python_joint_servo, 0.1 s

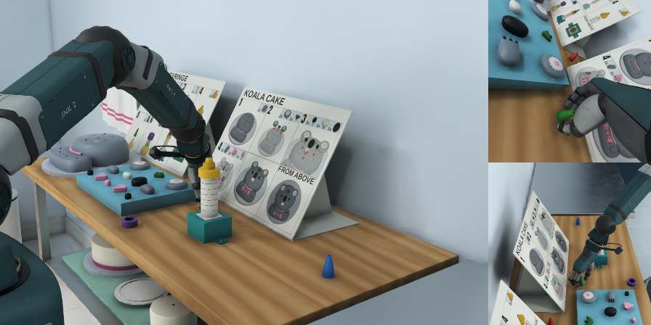R joints -29 61 63 19 -8, 702 372 822, 5 -7 -100, 81 59 0, 32, tips 15 23 124, 21 70 125, 4 70 126. Torso joints 587. Base. Camera -116 -687 1285, 64 72 -27, 75 -66 1
arm.servo_j([-0.511, 1.070, 1.101, 0.323, -0.143])
arm.gripper.move(0.032)
arm.move_thumb(0.015, 0.023, 0.124)
arm.move_index(0.021, 0.070, 0.125)
arm.move_middle(0.004, 0.070, 0.126)
torso.move(0.587)
base.move(0.000, 0.000, 0.000)

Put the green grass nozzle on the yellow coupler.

arm.servo_j([-0.512, 1.072, 1.106, 0.316, -0.142])
arm.move_middle(0.004, 0.071, 0.126)
